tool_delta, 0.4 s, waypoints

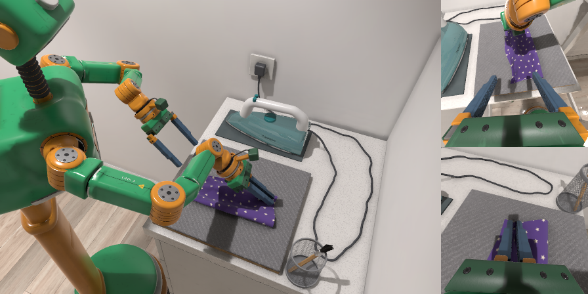R 136 815 552, 71 68 -16, -22 0 -98, 8. L -98 749 665, 64 70 -32, -45 0 -89, 80. Camera 853, 0 74 67, 100 0 0

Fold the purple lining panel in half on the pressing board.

R501492502500500500506 L500500500
